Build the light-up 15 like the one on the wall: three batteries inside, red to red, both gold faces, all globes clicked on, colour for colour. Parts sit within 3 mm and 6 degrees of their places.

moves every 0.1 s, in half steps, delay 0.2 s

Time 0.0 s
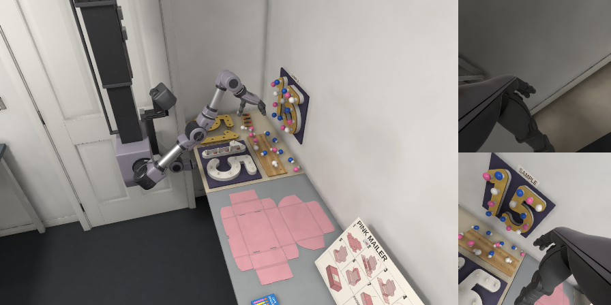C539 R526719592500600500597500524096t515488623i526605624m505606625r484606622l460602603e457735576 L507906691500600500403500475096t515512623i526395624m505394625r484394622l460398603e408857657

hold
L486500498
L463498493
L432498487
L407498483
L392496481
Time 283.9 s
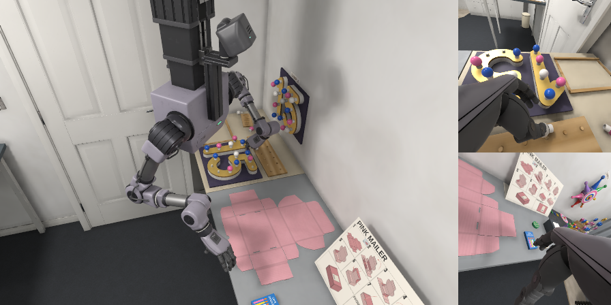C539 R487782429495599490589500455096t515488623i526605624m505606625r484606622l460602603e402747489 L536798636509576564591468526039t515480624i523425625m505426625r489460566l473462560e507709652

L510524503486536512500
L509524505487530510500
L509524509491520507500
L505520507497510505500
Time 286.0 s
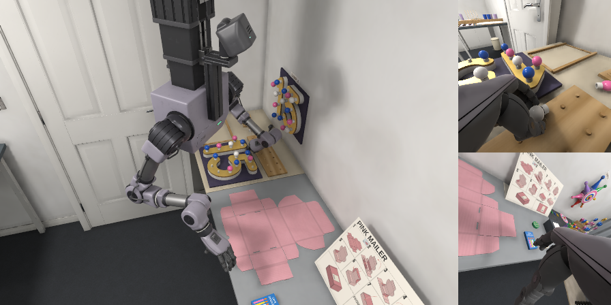C539 R487782429495599490589500455096t515488623i526605624m505606625r484606622l460602603e402747489 L540814644510585551599489498031t515476624i523430625m505431625r489460566l473462560e499729639

Lt500497500i500504500m500500501
Lt500502500i500504500m500499500
Lt500501500i500499500m500501499
Lt500493499i500503499m500505498r500500499l500500499
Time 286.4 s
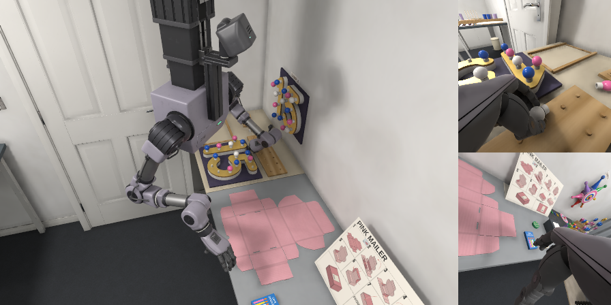C539 R487782429495599490589500455096t515488623i526605624m505606625r484606622l460602603e402747489 L540814644510585551599489498026t515475624i522434625m505434626r489460566l473462560e498729639

Lt501486497i500506498m500508497r500500497l500500497
L500498498t500491498i500504499m500505499
L504482485498498498500t500490498i500504499m500505499r500500497
L510466470493498495500t500488497i500505499m500506498r500500497l500500498
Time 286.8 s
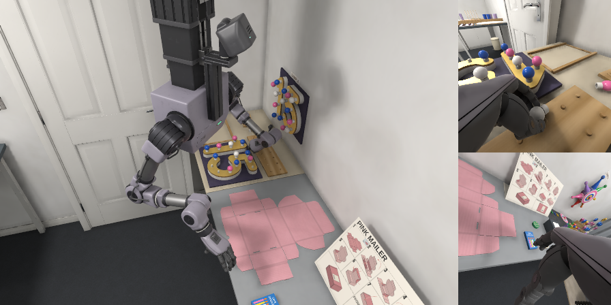C539 R487782429495599490589500455096t515488623i526605624m505606625r484606622l460602603e402747489 L540814644510585551599489498023t516474624i522435625m505436625r489460564l473462558e498729639

L518456445484498488500t501487497m500507498l500500498
L523456422475496483500t501485496i499507498m500508497r500500497l500500498
L527458407471494480500t502483496m500509497r500499497l500500498
L527464405469494480500t502482495i499508498m500510496l500499498
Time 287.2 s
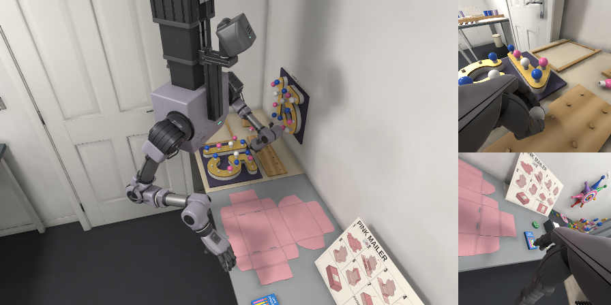C539 R487782429495599490589500455096t515488623i526605624m505606625r484606622l460602603e402747489 L544806633516589543598482501023t515474624i522436625m505436625r489460560l473462555e503720646

L527470405467494480500r500499497l500499498
L527474405465492481500r500499498l500499498
L529476407465492481500r500499498l500499498
L528478409465492481500
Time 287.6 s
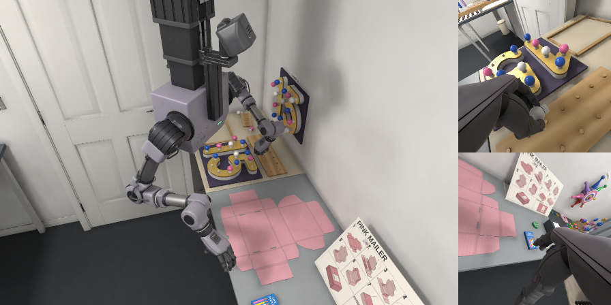C539 R487782429495599490589500455096t515488623i526605624m505606625r484606622l460602603e402747489 L549800613528593524595469511022t515473624i522436625m505436625r488458557l473461553e513709652

L528480409465492481500
L526482412465490483500
L526482410465490483500
L526484412465490483500
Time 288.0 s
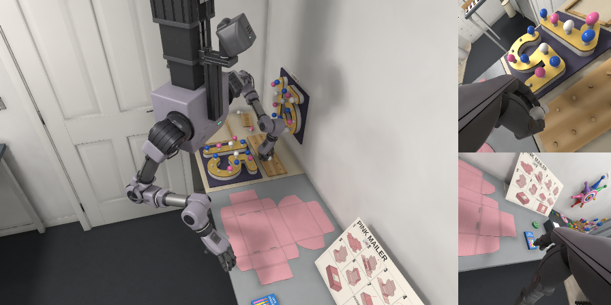C539 R487782429495599490589500455096t515488623i526605624m505606625r484606622l460602603e402747489 L555795594538592504589462525022t515473624i522436625m505436625r488458556l472461551e517705653

L524484414465492483500
L524484416465490483500
L522484416466490485500
L521486418466490485500
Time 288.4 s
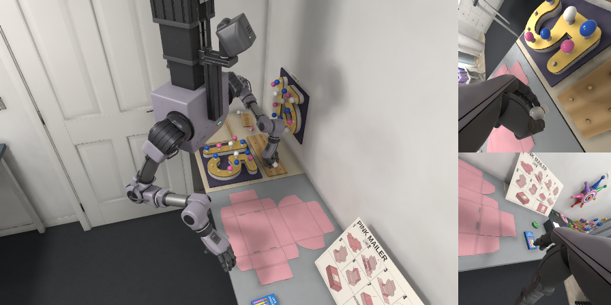C539 R487782429495599490589500455096t515488623i526605624m505606625r484606622l460602603e402747489 L560792575549586485582460541022t515473624i522436625m505436625r488458556l472461551e510714649

L521486418466490487500
L522484416464490487500
L522484416464490487500
L522484416464490487500
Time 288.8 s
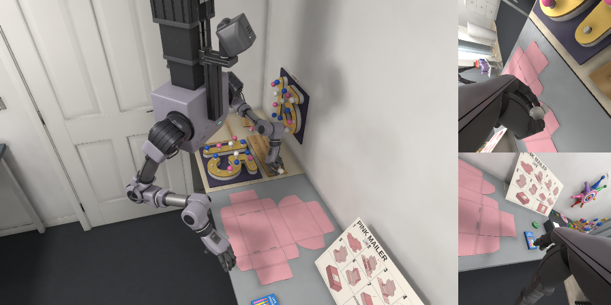C539 R487782429495599490589500455096t515488623i526605624m505606625r484606622l460602603e402747490 L564789560557577471576464554022t515473624i522436625m505436625r488458556l472461551e503725643

L516486427470492490500
L512488444479496493500
L508494471490498497500
hold
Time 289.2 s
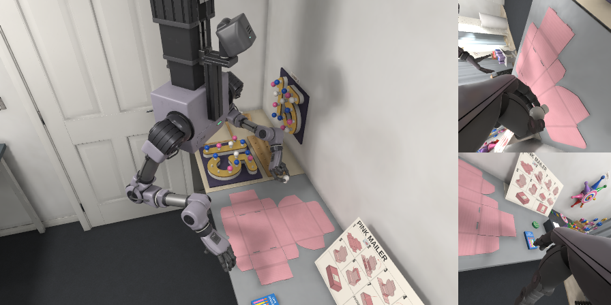C539 R487782429495599490589500455096t515488623i526605624m505606625r484606622l460602603e402747490 L568785542565563458570473566022t515473624i522436625m505436625r488458556l472461551e493740627

L500500500498500500500
hold
hold
hold
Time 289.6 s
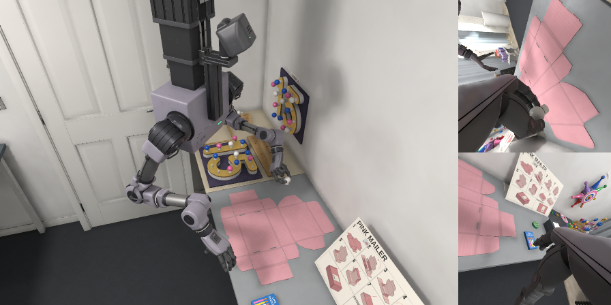C539 R487782429495599490589500455096t515488623i526605624m505606625r484606622l460602603e402747489 L569784541565562457569474567022t515473624i522436625m505436625r488458556l472461551e492741626

B496502497
B489506492
B480512485
B472517478
L499500504 B465522472
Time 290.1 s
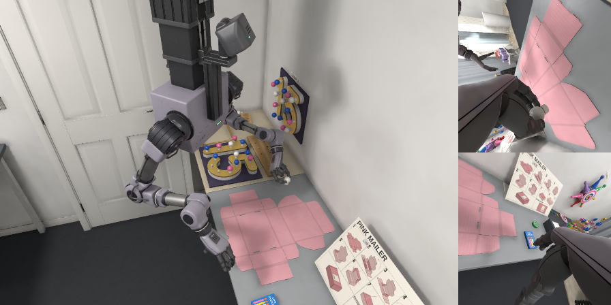C539 R485781430495599490589500454096t515488623i526605624m505606625r484606622l460602603e401747492 L568784541565562456570474567022t515473624i522436625m505436625r488458556l472461551e492741627

B459526467
B453529463
B448533459
B444536455
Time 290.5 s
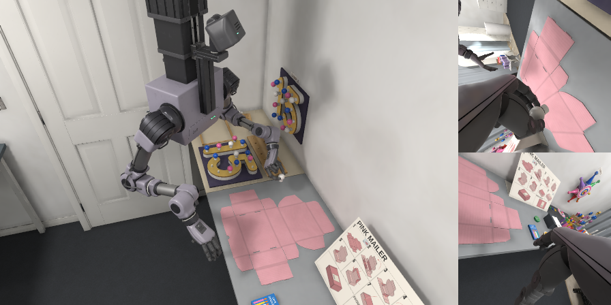C539 R468782446494599491585500447096t515488623i526605624m505606625r484606622l460602603e388747518 L560784549561562451576474560022t515473624i522436625m505436625r488458556l472461551e492741643

B440539452
B440539452
B438540450
B439539450
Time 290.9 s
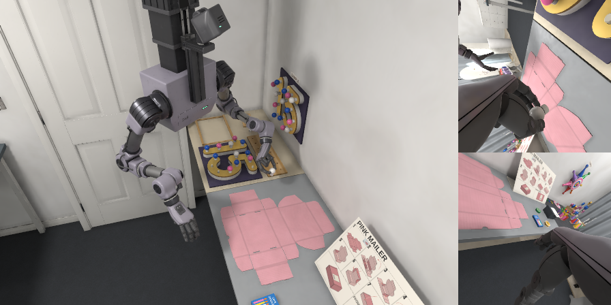C539 R445782471493599492577500436096t515488623i526605624m505606625r484606622l460602603e374747554 L550784561554562443583474550022t515473624i522436625m505436625r488458556l472461551e495741664

B440538452
B442538453
B445536456
B450532460
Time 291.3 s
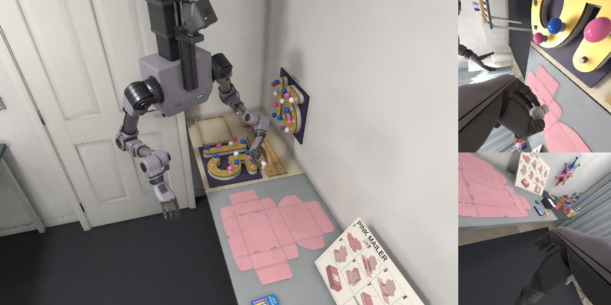C539 R424781501492599493567500426096t515488623i526605624m505606625r484606622l460602603e366747593 L540784575545562436589474538022t515473624i522436625m505436625r488458556l472461551e500741685

B456527465
B462524469
B470519476
B476514481
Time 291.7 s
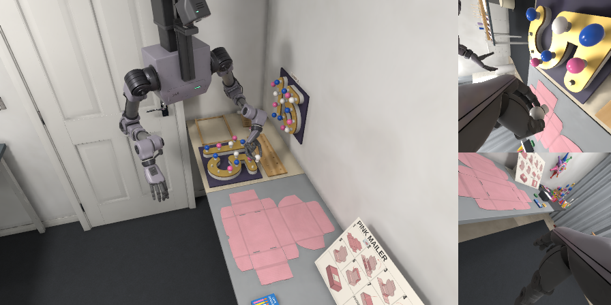C539 R410782528491599494559500419096t515488623i526605624m505606625r484606622l460602603e363747622 L534785589538562432593474528022t515473624i522436625m505436625r488458556l472461551e507741700

B484509488
hold
hold
hold
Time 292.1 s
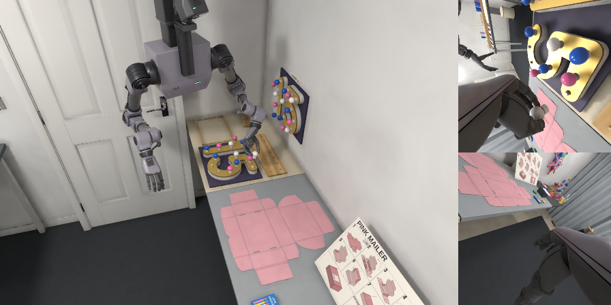C539 R405782540490599494555500416096t515488623i526605624m505606625r484606622l460602603e363747634 L532785594534562430594474523022t515473624i522436625m505436625r488458556l472461551e510741706

hold
hold
hold
hold
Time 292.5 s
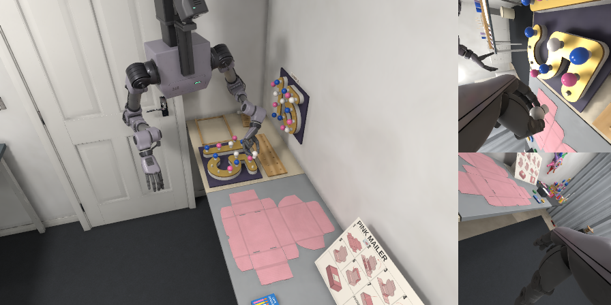C539 R406782539490599494555500416096t515488623i526605624m505606625r484606622l460602603e363747633 L532784594535562430594474523022t515473624i522436625m505436625r488458556l472461551e509741706

L498516502
L497534507
L495554507
L493562507
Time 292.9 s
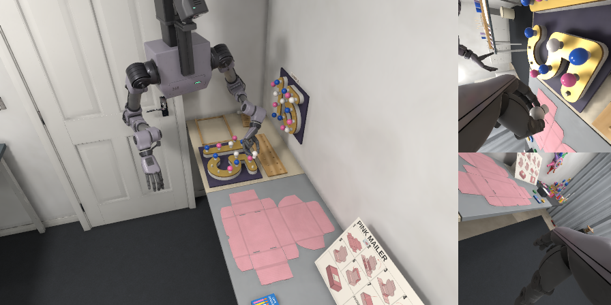C539 R406782539490599494555500416096t515488623i526605624m505606625r484606622l460602603e363747633 L532785594535562430594474523022t515473624i522436625m505436625r488458556l472461551e509741706

L494554503
L496540503
L498524500
L500512500
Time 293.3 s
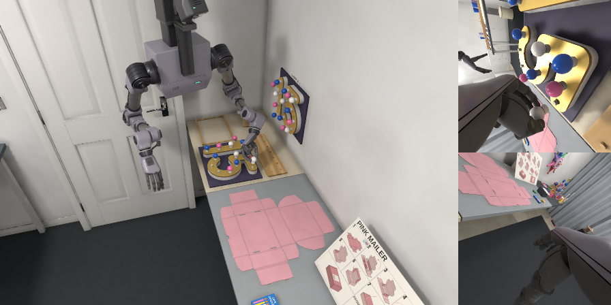C539 R405782539490599494555500416096t515488623i526605624m505606625r484606622l460602603e363747634 L531798595535562430594474523022t515473624i522436625m505436625r488458556l472461551e502744703

L500504500
hold
hold
hold
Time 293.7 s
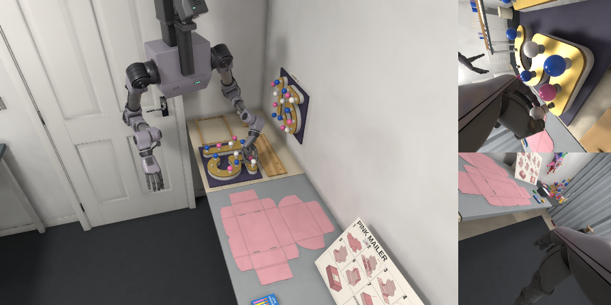C539 R406782539490599494555500416096t515488623i526605624m505606625r484606622l460602603e363747634 L531800595535562430594474523022t515473624i522436625m505436625r488458556l472461551e501745702

hold
L498500500501498496500
L496500501503498492500
L494502501504500487500
L496502503504500483500
L498504502502498488500
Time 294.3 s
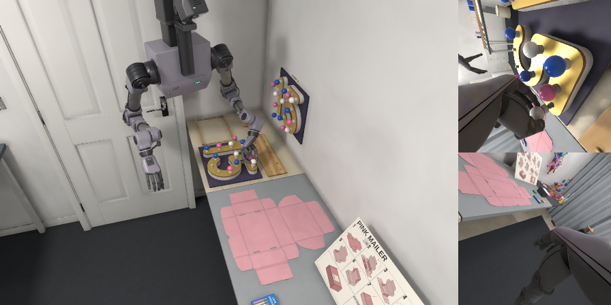C539 R406782539490599494555500416096t515488623i526605624m505606625r484606622l460602603e363747634 L531800596537562431593470523022t515473624i522436625m505436625r488458556l472461551e496746701

L498506500501498494500
L500506500
L500506500
L500508500
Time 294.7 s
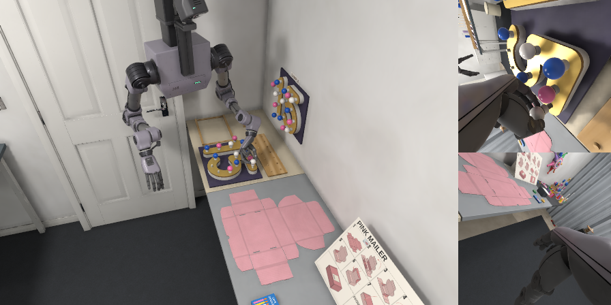C539 R405782539490599494555500416096t515488623i526605624m505606625r484606622l460602603e363747634 L530801596542560432590463523022t515473624i522436625m505436625r488458556l472461551e491747700

L500510500
L500510500
L500510500
L500508500
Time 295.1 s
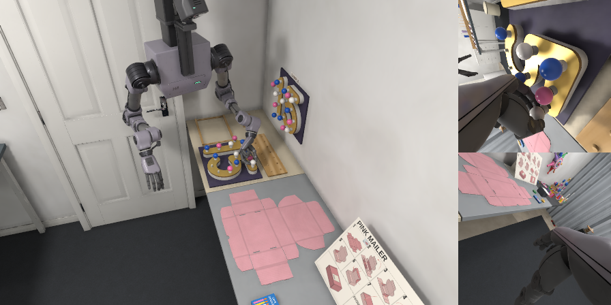C539 R406782539490599494555500416096t515488623i526605624m505606625r484606622l460602603e363747634 L530803596542560432590463524022t515473624i522436625m505436625r488458556l472461551e491747699

hold
hold
hold
Lt500491498i500504499m500505498
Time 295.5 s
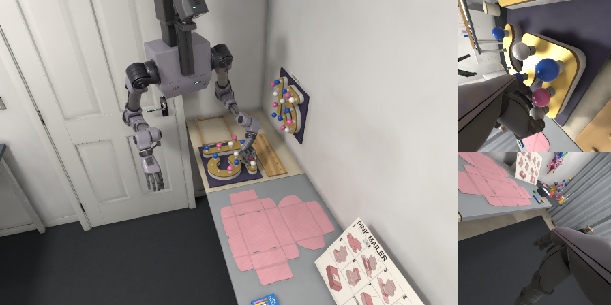C539 R406782539490599494555500416096t515488623i526605624m505606625r484606622l460602603e363747634 L530804596542560432590463523022t515473624i522436625m505436625r488458556l472461551e491748699

Lt500501500i500501500m500501500
Li500499500m500499500
hold
Lt500500499i500499500m500499500
Lt500501500i500499500m500499500
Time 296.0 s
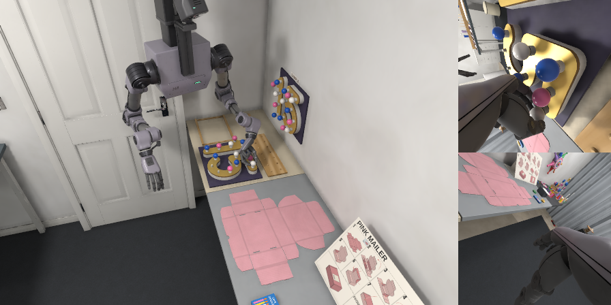C539 R406782539490599494555500416096t515488623i526605624m505606625r484606622l460602603e363747634 L530804596542560432590463523025t515476624i522435625m505435625r488458556l472461551e491748699

Lt500505500i501494500m500494500
Li501494500m500493500r500501505l500501504
Lt500503500m500495500l501502505
Lt499500500r500500506l501502505
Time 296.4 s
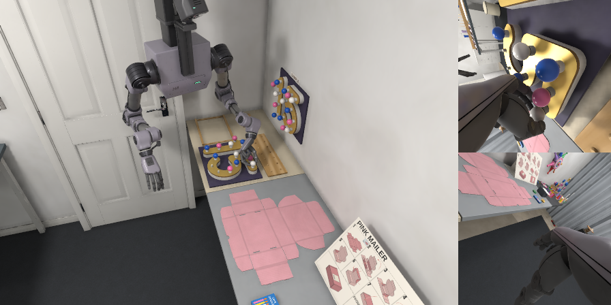C539 R406782539490599494555500416096t515488623i526605624m505606625r484606622l460602603e363747634 L530804596542560432590463523032t515478624i522431625m505431625r488458556l472461551e491748699

L495490507t500501500i500497500m500497500r500501505l500501504
L486470516502502502500t500505500i501494500m500494500r500501505l500500503
L470452532507508509500t500508500i501491500m500492500
L452440547513512518500
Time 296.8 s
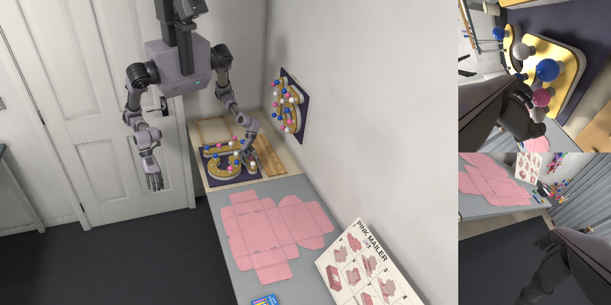C539 R406782539490599494555500416096t515488623i526605624m505606625r484606622l460602603e363747634 L530803596542560432590463524037t515480624i523428625m505427625r489459563l473463557e490747699

L440442559517516524500l500500501
L436454564520516527500
L439466565524514529500m500499500
L445472566527510531500
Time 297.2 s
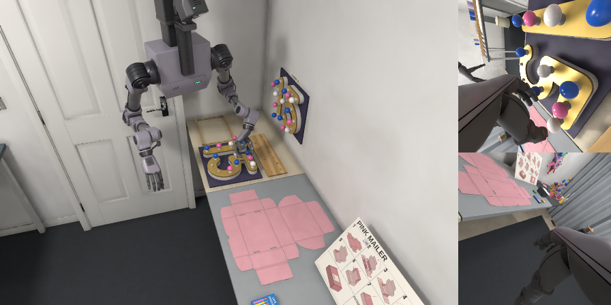C539 R406782539490599494555500416096t515488623i526605624m505606625r484606622l460602603e363747633 L519792607528571435595473512053t515487624i524419625m505419625r489460566l473463559e498738713

L451478568530506528500
L459484566532502526500
L465490566534498526500
L471496565534496524500
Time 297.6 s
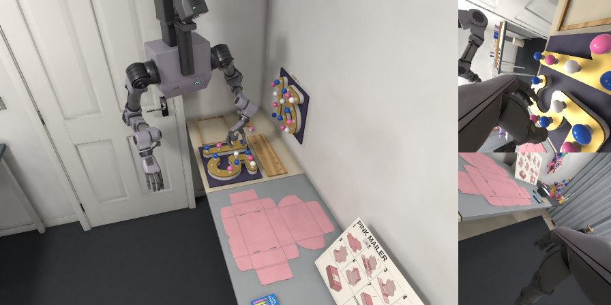C539 R406782539490599494555500416096t515488623i526605624m505606625r484606622l460602603e363747633 L509787620512584447599488503054t515488624i524419625m505419625r489460566l473463559e507730719

L477500564533494522500
L478502562535492519500
L482506561537492517500
L485512565537492517500
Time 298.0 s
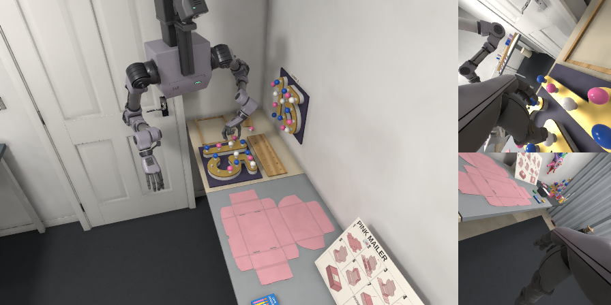C539 R406782539490599494555500416096t515488623i526605624m505606625r484606622l460602603e363747633 L502786636497596471600505506054t515488624i524419625m505419625r489460566l473463559e521717725

L491520566536492515500
L496526569538490515500
L496532569538490513500
L494536572536490513500
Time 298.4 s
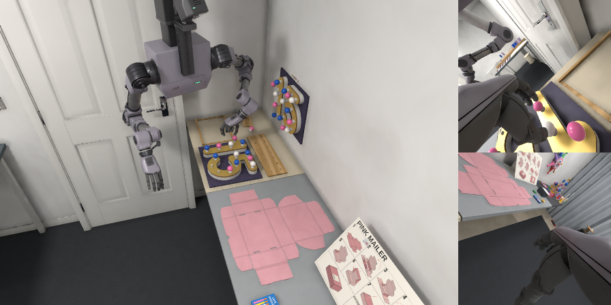C539 R406782539490599494555500416096t515488623i526605624m505606625r484606622l460602603e363747634 L499790650487599497598513515054t515488624i524419625m505419625r489460566l473463559e525713725

L491542578536490515500
L488544585537492517500
L480542590535492519500
L473540595533494522500
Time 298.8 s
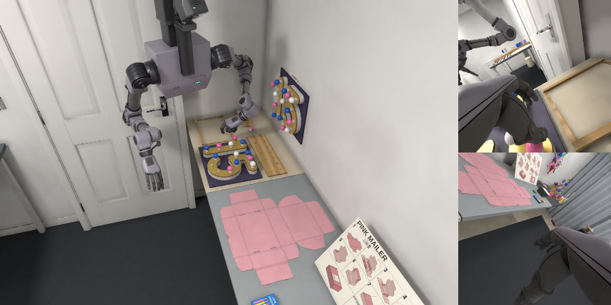C539 R406782539490599494555500416096t515488623i526605624m505606625r484606622l460602603e363747634 L498796664479596518596517524054t515488624i524419625m505419625r489460566l473463559e523713726

L467532598529496522500
L466524600527496520500
L468516603525498519500
L472506605525500517500
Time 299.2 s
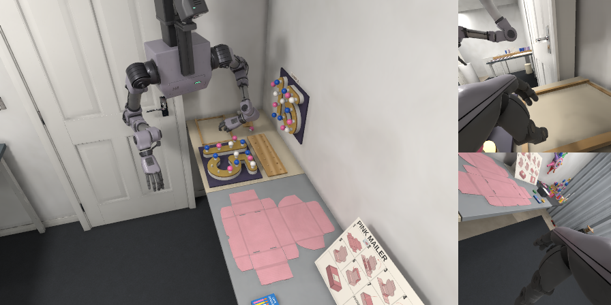C539 R406782539490599494555500416096t515488623i526605624m505606625r484606622l460602603e363747634 L491804687462583540591525534054t515488624i524419625m505419625r489460566l473463559e513717728

L479498608522502515500
L491492608520502511500
L507488608517504506500
L525486606514506500500
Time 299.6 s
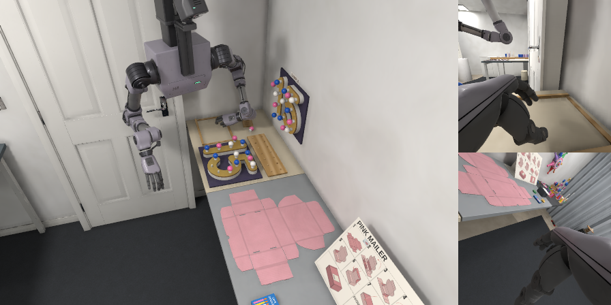C539 R405782539490599494555500416096t515488623i526605624m505606625r484606622l460602603e363747634 L486805710453571553587529539054t515488624i524419625m505419625r489460566l473463559e510713731

L546486597509508495500
L566490584507510489500
L586498567502512484500
L598506551497514482500
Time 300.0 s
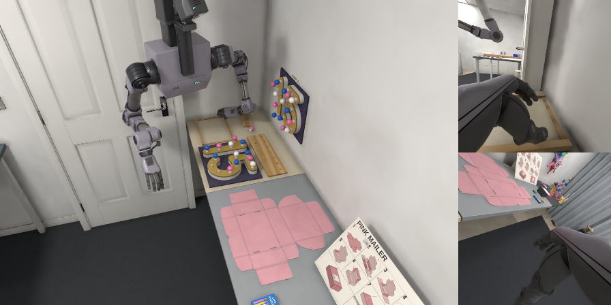C539 R405782539490599494555500416096t515488623i526605624m505606625r484606622l460602603e363747633 L491802729455566560589526539054t515488624i524419625m505419625r489460566l473463559e516706733

L602516538493514479500
L599526530491514477500
L579532527493512481500
L546536524496510488500
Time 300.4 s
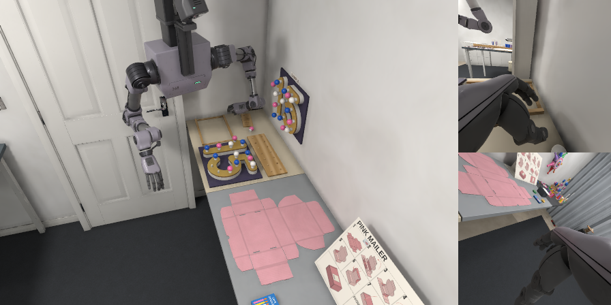C539 R406782539490599494555500416096t515488623i526605624m505606625r484606622l460602603e363747634 L513804741471573562595513529054t515488624i524419625m505419625r489460566l473463559e530699730

L515530518
hold
L500504502
hold
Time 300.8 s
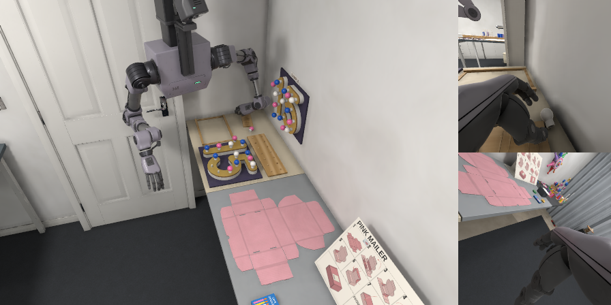C539 R405782539490599494555500416096t515488623i526605624m505606625r484606622l460602603e363747634 L522811745479576562597507524054t515488624i524419625m505419625r489460566l473463559e527704729

hold
hold
hold
L493508507498502500500
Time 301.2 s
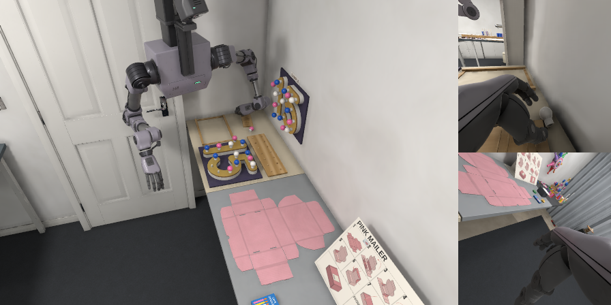C539 R406782539490599494555500416096t515488623i526605624m505606625r484606622l460602603e363747634 L522811745479576562597507524054t515488624i524419625m505419625r489460566l473463559e527704729

L488518516
L484526527498502498500
L486528530t500498500i500502500m500502500
L489524526t500494500i500505500m500505500
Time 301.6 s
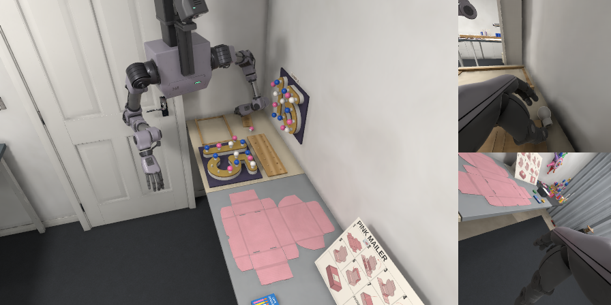C539 R406782539490599494555500416096t515488623i526605624m505606625r484606622l460602603e363747634 L520814748480577561597507523054t515488624i524419625m505419625r489460566l473463559e523707729

L492516517m500505500
L497508508i500505500m500505500
Lt500496500i500505500m500505500
Li500505500m500505500
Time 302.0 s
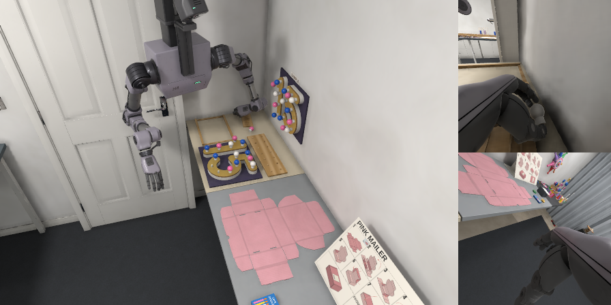C539 R406782539490599494555500416096t515488623i526605624m505606625r484606622l460602603e363747634 L518818752481577561597507522043t515482624i523424625m505424625r489460566l473463559e520711729

Lt500497500i500505500m500505500
Lt500501500i500505500m500505500
Lt500497500i500501500m500502500
Lt501489498i500504499m500504498r500500498l500500498
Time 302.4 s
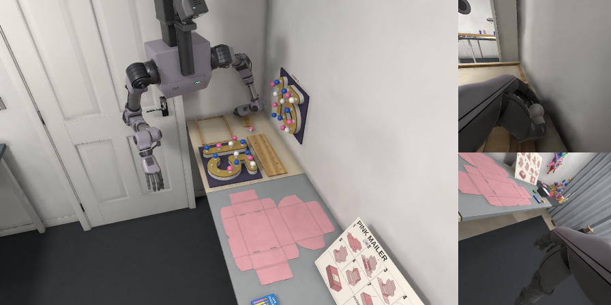C539 R406782539490599494555500416096t515488623i526605624m505606625r484606622l460602603e363747634 L518818752481577561597507522037t515481624i523428626m505428626r489460566l473463559e520711729

Lt502480496i500506498m500506497r500500497
L500496498t502480495i499509498m500508497l500500497
L501480490502496498500t501481496i499511498m500509497r500500497
L496464474503490495500t501483496m500510497r500500497l500500498
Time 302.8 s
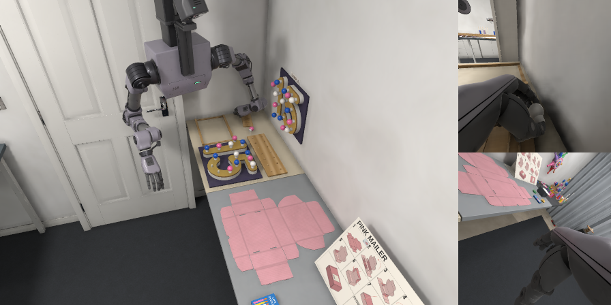C539 R406782539490599494555500416096t515488623i526605624m505606625r484606622l460602603e363747634 L518817752481577561597507522032t515477624i523429625m505430625r489460563l473463557e520711729

L482462444509478495500l500500498
L466470416513470494500r500500497l500500498
L456480401518464496500
L456486403520464495500r500499497l500499498
